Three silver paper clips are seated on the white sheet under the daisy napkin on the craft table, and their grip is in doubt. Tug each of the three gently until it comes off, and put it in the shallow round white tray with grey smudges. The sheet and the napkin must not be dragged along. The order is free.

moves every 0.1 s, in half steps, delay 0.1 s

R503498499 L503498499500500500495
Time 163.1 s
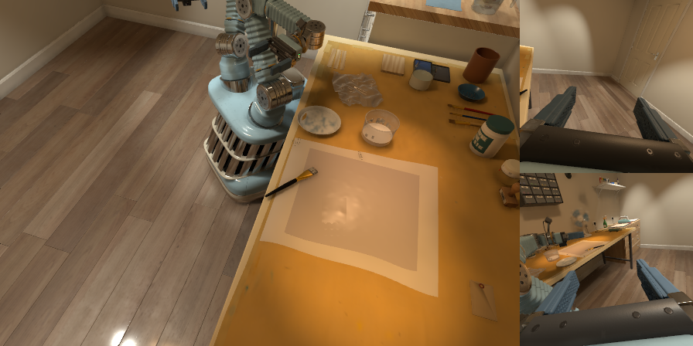C549 R450659581532507406405498468094e488660692 L514659495425507434434491574094e505659594

R506500490 L506500496501500498500
R514504475 L514504492502502494495
R527512452503498499500 L525510486505506487500
R541518426503498497500 L538516478510508480495
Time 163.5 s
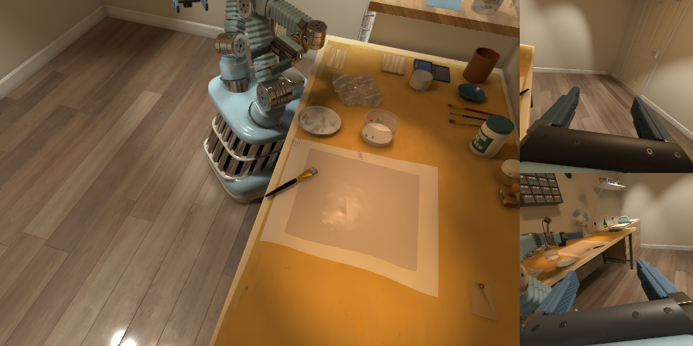C549 R452660578532507406405498467094e488660692 L515659495425509435434492575084e507658593

R553524407504498495500 L551522468512510475500
R558528398504498495500 L561526463514514469496e552458430
R558528398503500497500 L566528461514514465500
R560528394503500497500 L567530459514514463495
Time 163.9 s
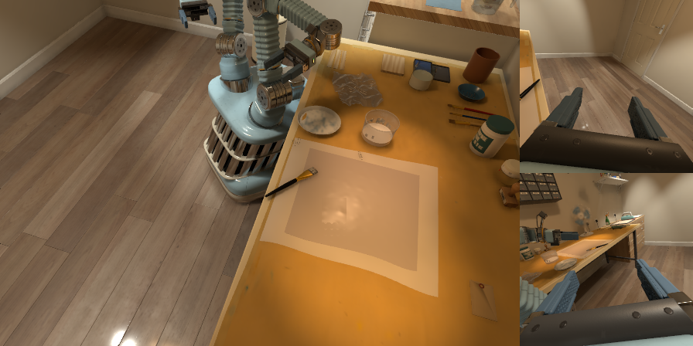C549 R464666557534509407406502466094e479654683 L528665487424533444440498580075e519649579

R559528396503498497500 L566530461514514465500
R557528395506498496500 L568532462515514465495
R557528395504498495500 L568532462515514465500
R559526396503498497500 L568530462514514465495
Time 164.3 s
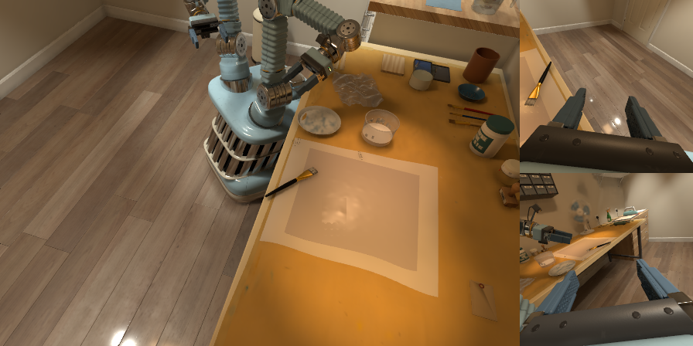C549 R474671538536511407407505465094e472650671 L539671481429553455448503585065e526645568

R557528395503500497500 L566530463514514465500
R558528394503500497500 L567532464514514463495e530498426
R557528395504498495500 L567532464514514463500
R559526396504498495500 L567532464514514465495
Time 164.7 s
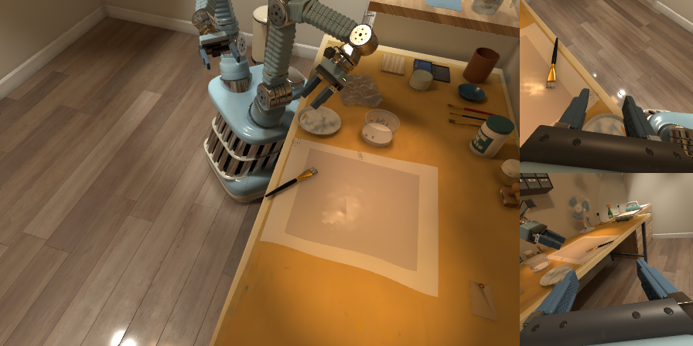C549 R486677517537513408407508463094e464646650 L553678473441574468458506591055e535644553

R558526398503498497500 L567530466514514465500
R558526398501498496500 L567530466514514465495
R556526397502498494500 L567530466514514463500
R557526395502500494500 L569532464514514463496
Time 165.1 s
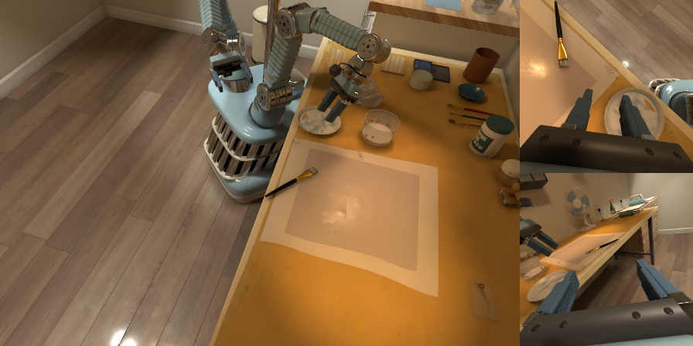C549 R497683496539514409408512462094e462647627 L567685465458589482469505595045e541645540

R554526397503500497500 L569532466514514465500
R557526395503498497500 L569532464514514465500
R557524395503498497500 L566532467513512466500
R559524396501498496500 L563532469512512468500
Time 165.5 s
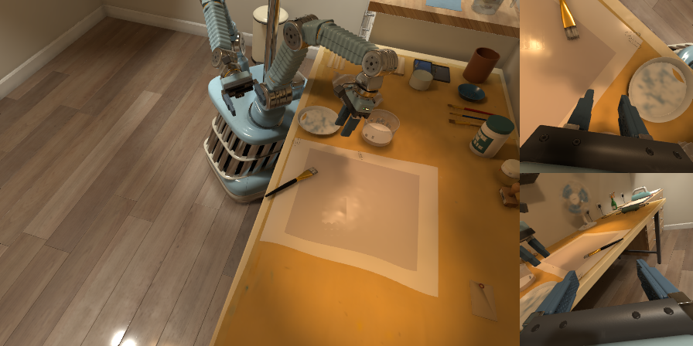C549 R509689475541516410409515461094e466654604 L581692458480598494480502598041e547649528

R557526395501498496500 L558534473508510473500
R558526398502498494500 L549536478505508481500
R556526399 L539536483502504488500
R555528401501500496500 L529532485
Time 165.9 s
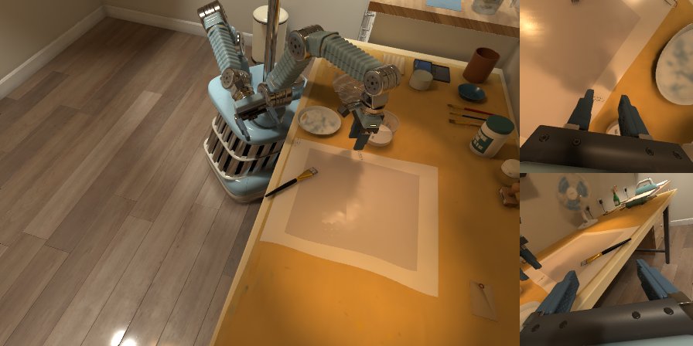C549 R521695454543517411410519460094e469668583 L591700452496600501486498599041e551653519

R545528410 L520524493
R527528418 L514516497
R518526436 L508506501500500500500
R512524453 L504502501
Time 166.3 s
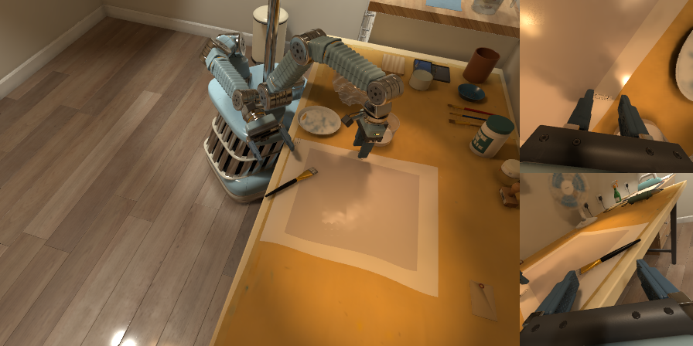C549 R530702436543518412411520460094e472695563 L595705450497600501486498599041e553654516

R506512474
R501504492 L499496502
R498498499
R499496502500500500500
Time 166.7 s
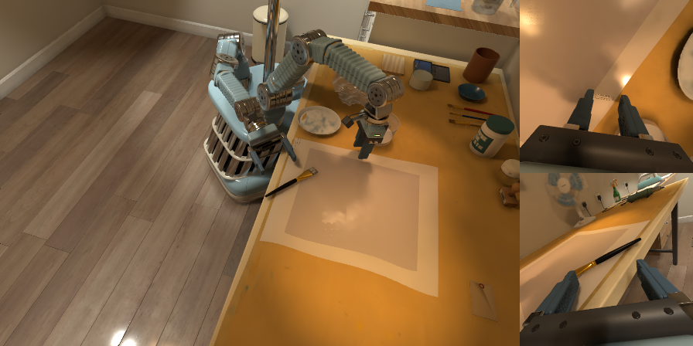C549 R531705431543518412410520460094e480707558 L595705450497600502486498599041e553655516

hold
R500496504
hold
hold
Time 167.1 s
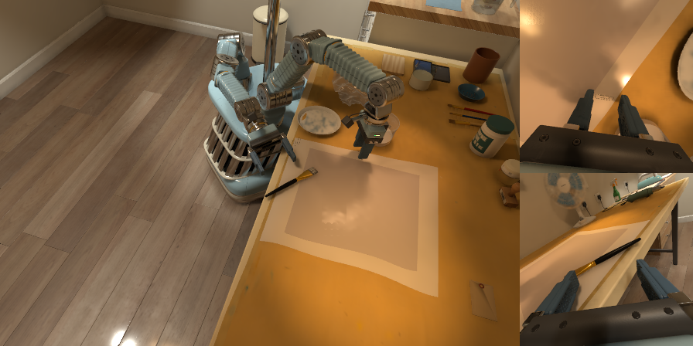C549 R531705431543518412411520460094e481707558 L595705450497600502486498599041e553655516

hold
hold
R502496505 L501496503
R502494507 L500494504
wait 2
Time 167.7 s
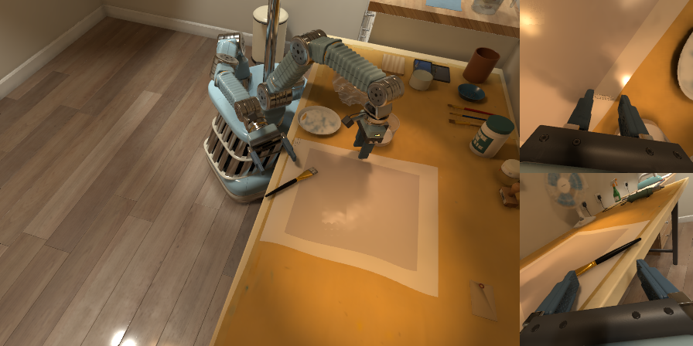C549 R531705431543518412411520460094e480707558 L595705450497600502486498599041e553655516

hold
R499502504 L504502501
R499508502 L504508500501500498500
R499516502 L507516498
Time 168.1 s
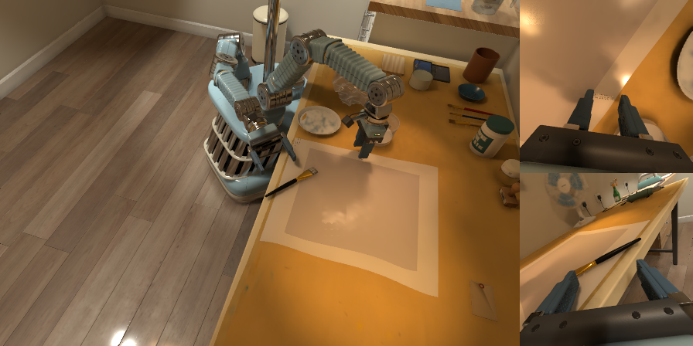C549 R531705431543518412411520460094e480706558 L596705450497600502486498599041e553655516

R499520502 L507520498501502498500
R499516502 L506516500
R499508502 L502508501
hold
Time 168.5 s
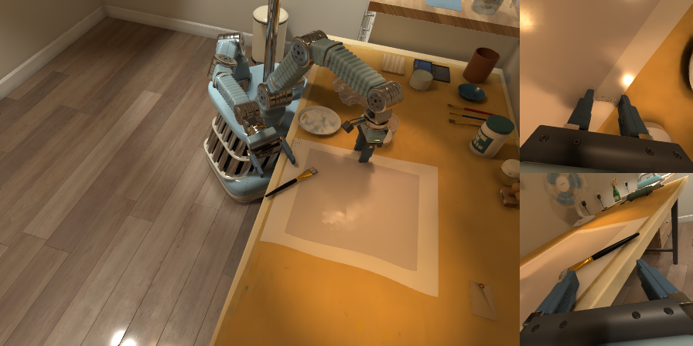C549 R531708431543517412411521460094e479708558 L597709450498600502487497599041e553655515

R501506503
hold
L499500502500500500500
hold
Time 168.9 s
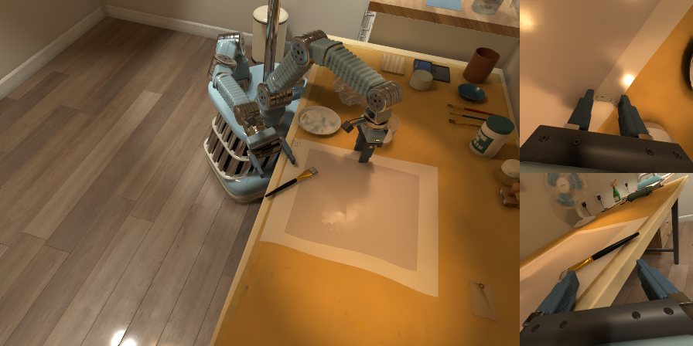C549 R531708431544516411411522460094e479708558 L597709450499600502487498599041e553655515

hold
L500498500
L500496500500500500497
hold
hold
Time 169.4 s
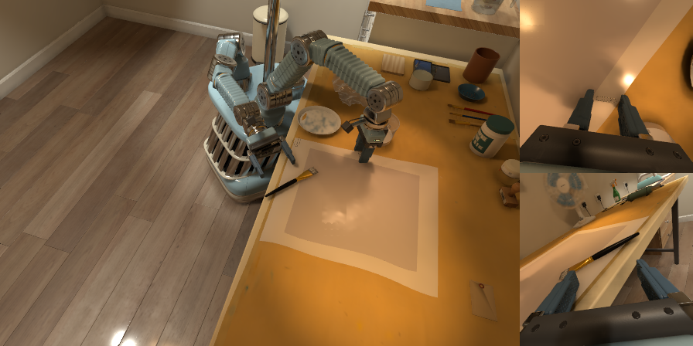C549 R531708431544516412411522460094e478708558 L597709450499600502487498599038e553655515

L501496503500500500497
hold
L501496503500500500497
hold
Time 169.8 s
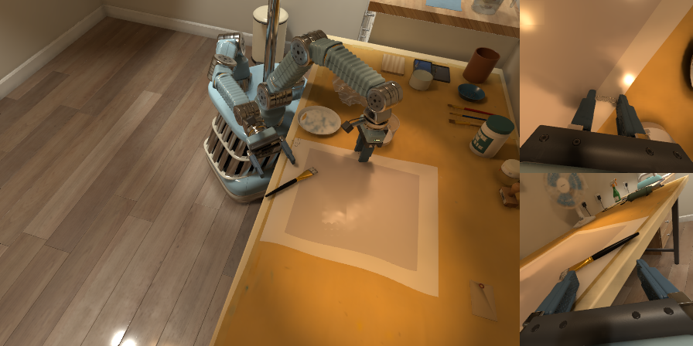C549 R531708431544516412411522460094e478708558 L597709450499600502487498599035e553655515

L499498502500500500497
hold
hold
hold
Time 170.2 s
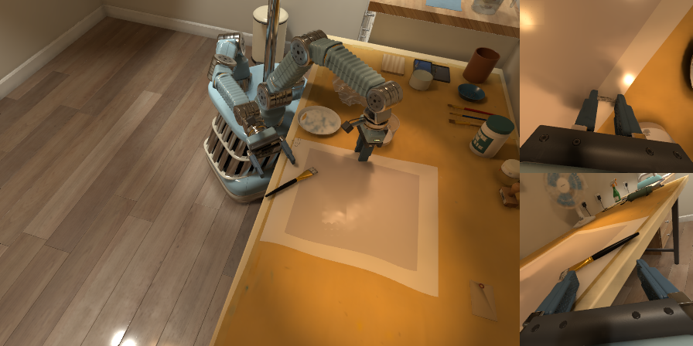C549 R531708431544516412411522460094e478708558 L597709450499600502487498599029e553655515

L499496502
L499494502
L501490503
L501490503500500500512
L501492503
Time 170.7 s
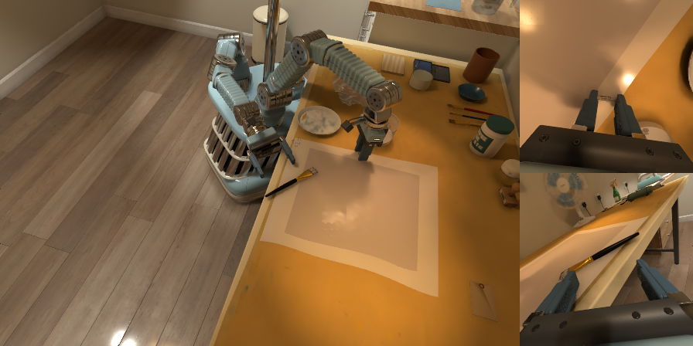C549 R531708431544516412411522460094e478708558 L597708450499600502487498599037e553655515

L500492500
hold
hold
hold
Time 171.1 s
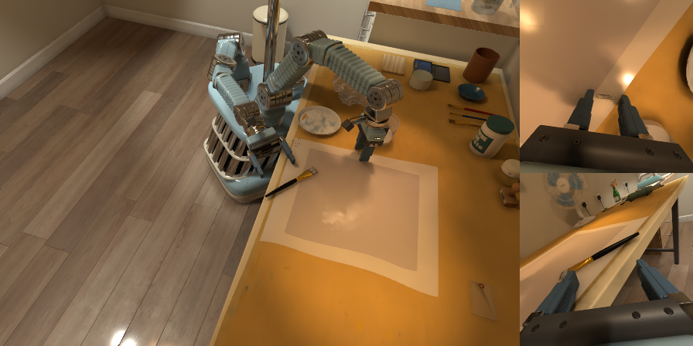C549 R531708431544516412411522460094e478708558 L597707450499600502487498599041e553655515

L502498494497500501500
L503498486496500500500
L502500488
L500504496
L500504500
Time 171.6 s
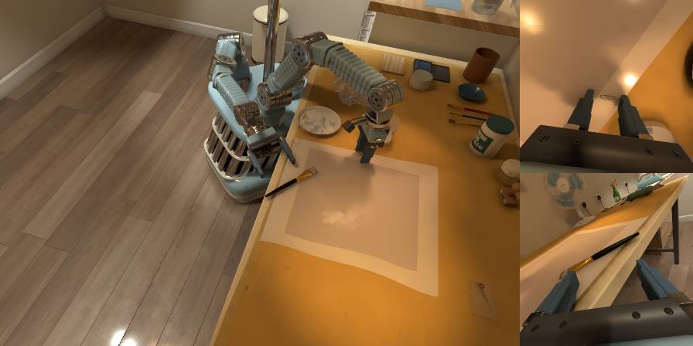C549 R531708431544516412411522460094e478708558 L597707448499600500487500599041e554656514

L501504503
L500500504
L499498508
L499496513
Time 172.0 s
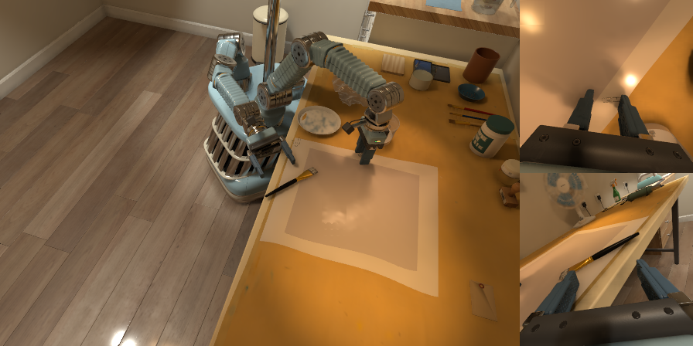C549 R531708431544516412411522460094e478708558 L597709448499600500487500599041e553656514

L498498516
L499496513
hold
hold
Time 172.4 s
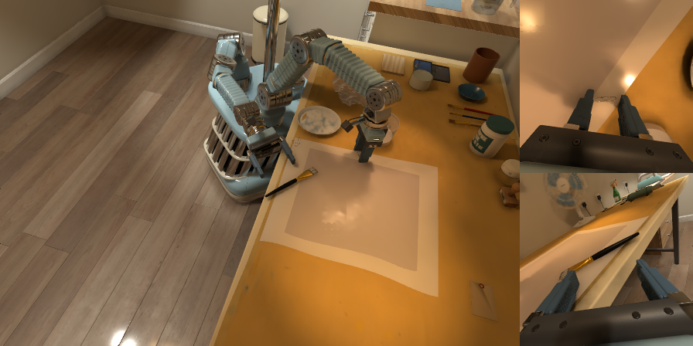C549 R531708431544516412411522460094e478708558 L597709450499600500487500599041e552654516

hold
hold
L505498504500492500500
L509498505502482501497
L507498509502480501500
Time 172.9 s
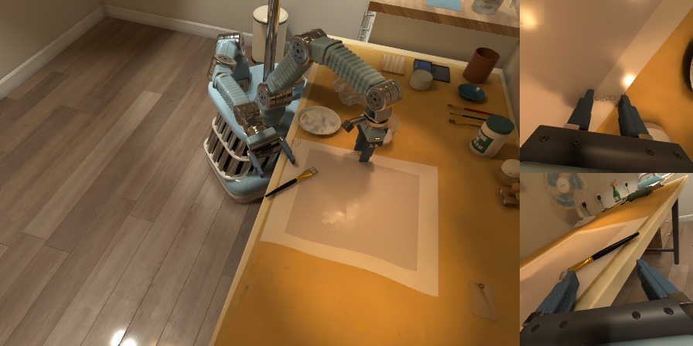C549 R531708431544516412411522460094e478708558 L597709450499600500484500599040e553654516

L501498513502484501497
L498498516
L496498516500496500500
hold
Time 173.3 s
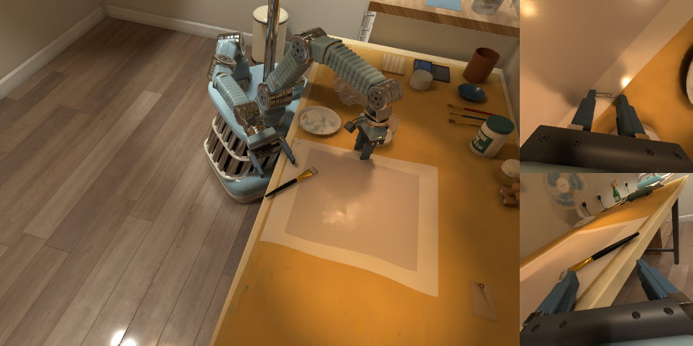C549 R531708431544516412411522460094e478708558 L598709452498600501475498597035e552654517

L498500506
hold
hold
hold
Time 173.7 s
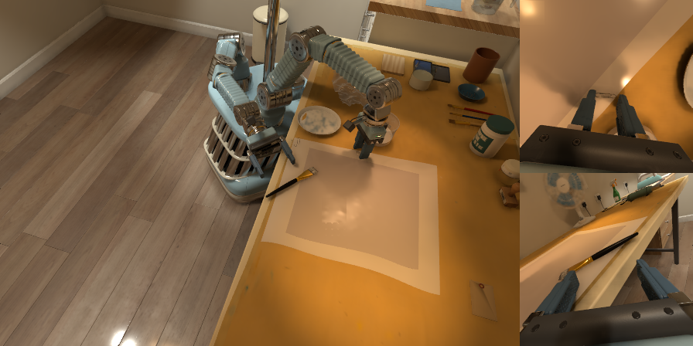C549 R531708431544516412411522460094e478708558 L597709453499600501474499597035e552653518

hold
L499498502
L501496503502498501505
L501496503501488498500
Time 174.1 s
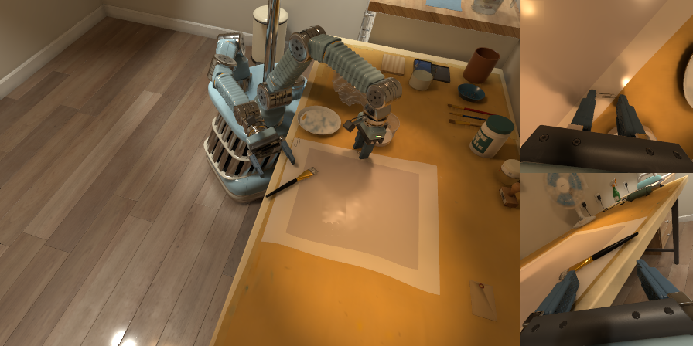C549 R531708431544516412411522460094e479708558 L597709453499600501474499597037e552653518

L501496503500476496500
L499496502500470496500
L499498502499470497500
L501498503499480497500
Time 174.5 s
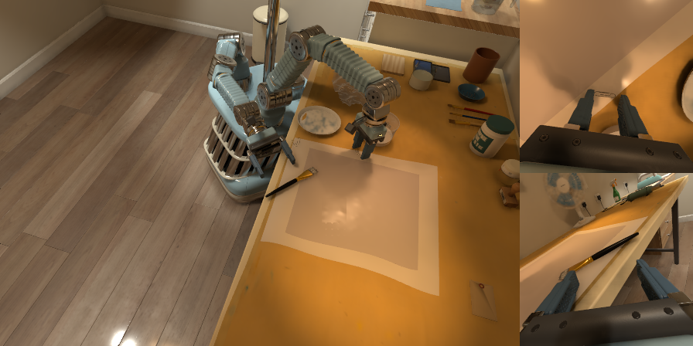C549 R531708431544516412411522460094e478708558 L597709453501600501459499591040e551653519

hold
hold
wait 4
L500498500
hold
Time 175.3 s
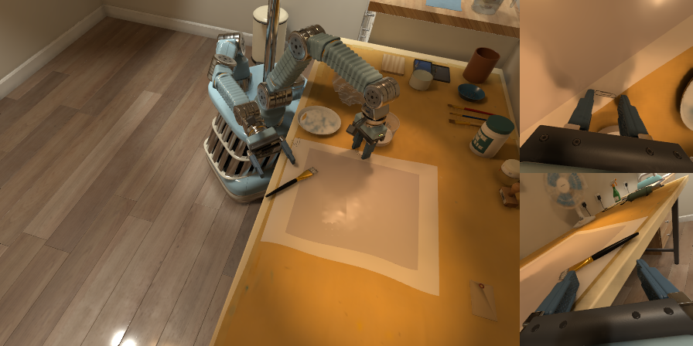C549 R531708431544516412411522460094e478708558 L597709454502600501453500589040e551653519

L499500502
hold
hold
L501500503500500500497
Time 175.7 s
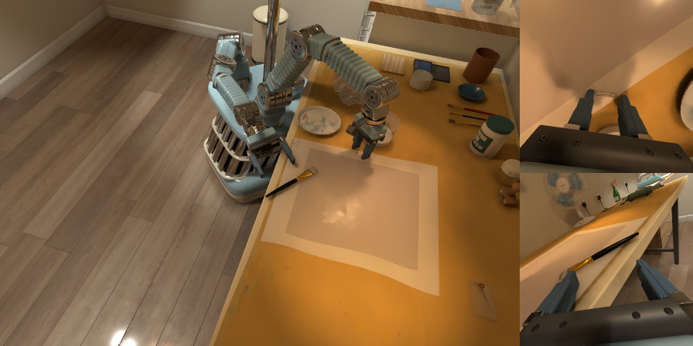C549 R531708431544516412411522460094e479708558 L597709454502600501453500588040e551653519

L501500503500500500490
hold
L502500501500500500509
hold
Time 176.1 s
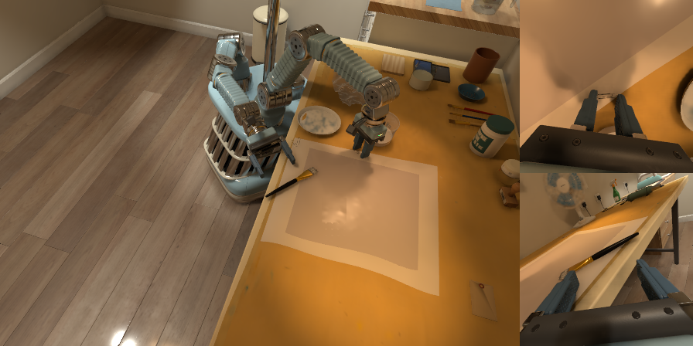C549 R531708431544516412411522460094e479708558 L597709454502600501453500588030e551653519

hold
L499500502
hold
hold
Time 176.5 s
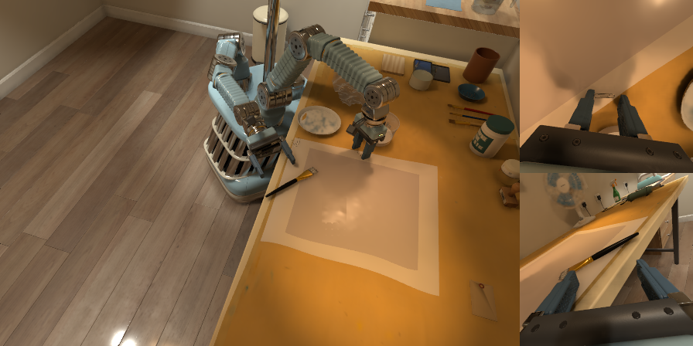C549 R531708431544516412411522460094e479708558 L597709454502600501453500588039e551653519

hold
L502494501
L500488500500498500500
L499486497499488502500
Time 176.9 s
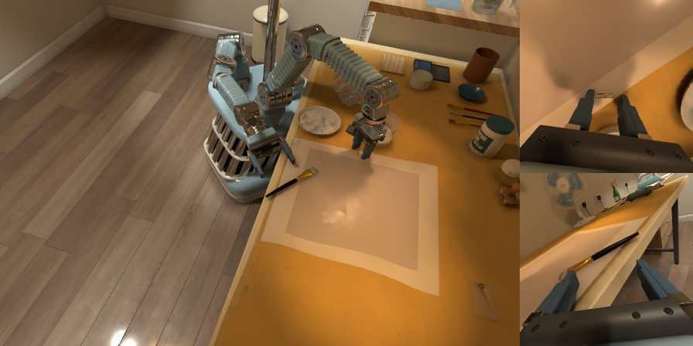C549 R531708431544516412411522460094e479708558 L597709453502600501453500589039e551653519

L498488495499480502481
L498492495499474502500
L495496496499474502500
L496500499499482502500
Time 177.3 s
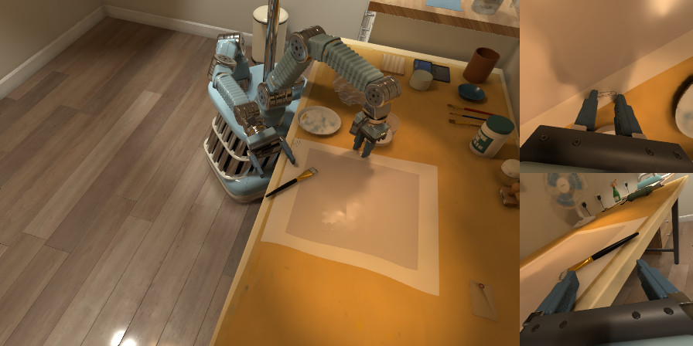C549 R531708431544516412411522460094e478708558 L597707452501600501443500582022e552653518

L498504499
L502504501
L502502501
L501500503
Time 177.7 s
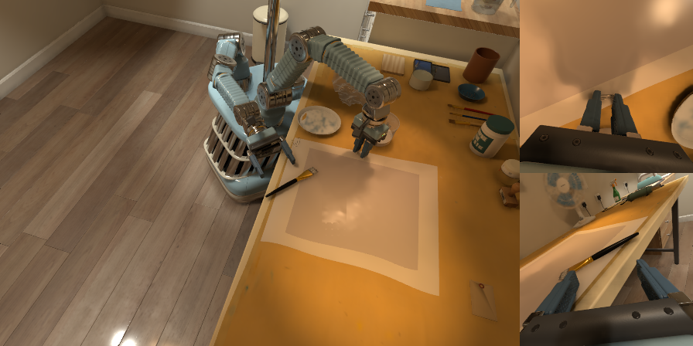C549 R531708431544516412411522460094e478708558 L597708452500600501437500578020e552654518

hold
hold
hold
L499494502
L498490499497498501497
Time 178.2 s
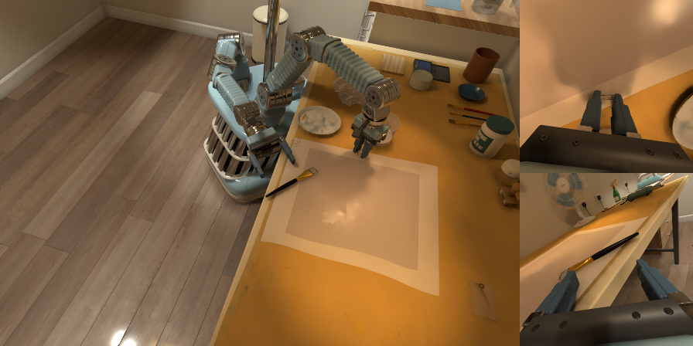C549 R531708431544516412411522460094e478708558 L597708452500600500437500578020e552653518

L492490493497490503500
L487492484493480506497
L483496478492474510500
L482498480490474509497
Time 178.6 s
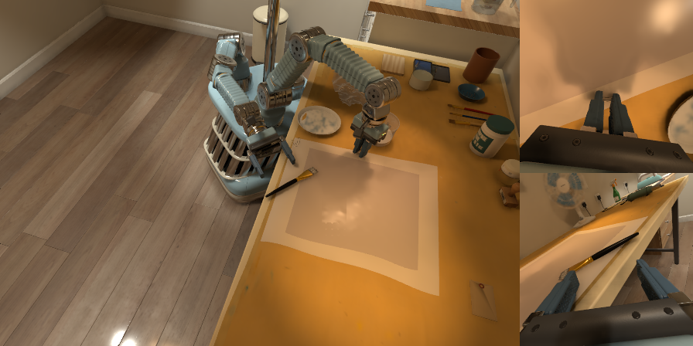C549 R531708431544516412411522460094e478708558 L595707450498600498432500573014e552654518

L488502487493482506500
L494504498497492501497
R501506503 L501504509
L502500518500500500497
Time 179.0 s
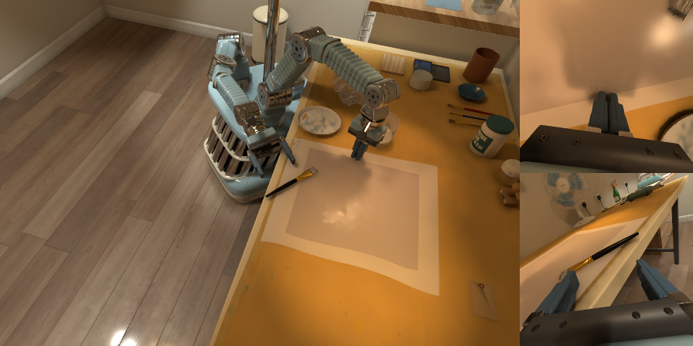C549 R531708431544516412411522460094e478708558 L593708447494600494423500564006e552654518

L503498525
L502498529
L503496531
L503496531
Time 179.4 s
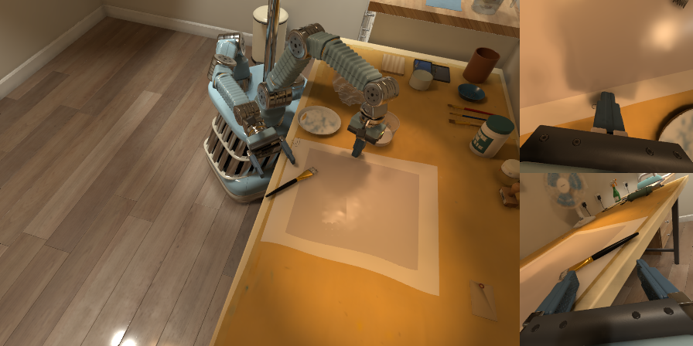C549 R531708431544516412411522460094e478708558 L593709451494600494423500564000e550652521

L503496527
L501498524
hold
L500496506500500500520
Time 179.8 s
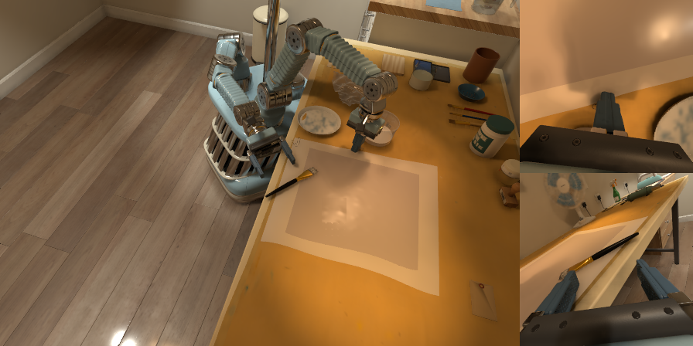C549 R531708431544516412411522460094e478708558 L593709456494600493423500564000e549650525

L498490499
L502486505501500498535
L517490522507500494500
L533496538512500490500
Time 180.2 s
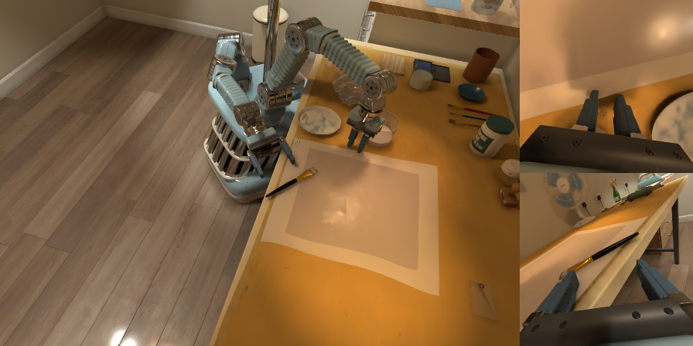C549 R531708431544516412411522460094e478708558 L593707457495600494423500564034e549650525

L526498532512500492500
L511498515
hold
hold
